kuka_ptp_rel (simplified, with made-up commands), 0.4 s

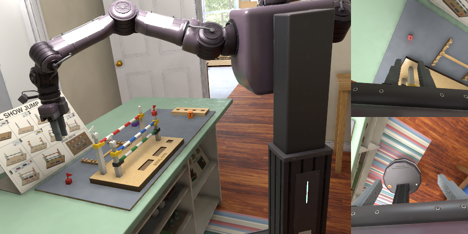R joints 122 36 -106 113 -84 25 165, 420 -135 1099, 0 0 -100, 0 -100 0, 110. L joints 140 60 82 63 66 38 36, 65 765 1022, -1 -2 -100, 98 -19 0, 32. Torso joints 764. Base. Camera -910 471 1379, 93 -10 -34, -15 -98 -11

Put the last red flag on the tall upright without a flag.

R: PTP_REL {A1 0.02, A2 0.02, A3 0.02, A4 0.06, A5 -0.01, A6 0.00, A7 0.04}
L: PTP_REL {A1 -8.03, A2 8.61, A3 13.66, A4 -6.76, A5 -8.71, A6 -1.16, A7 -7.95}
